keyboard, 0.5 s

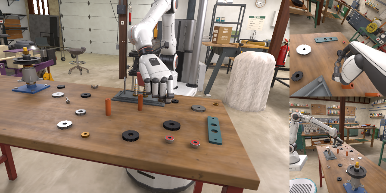R 85 284 705, 13 99 4, 37 -1 -93, 12, tips 25 42 154, 25 88 156, 9 63 90, -14 59 81, -31 59 73. Base. Camera 334, 2 35 94, 100 -5 0

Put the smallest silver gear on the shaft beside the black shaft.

> a65 r50 w89 e2 x12 ring 0 1 -1
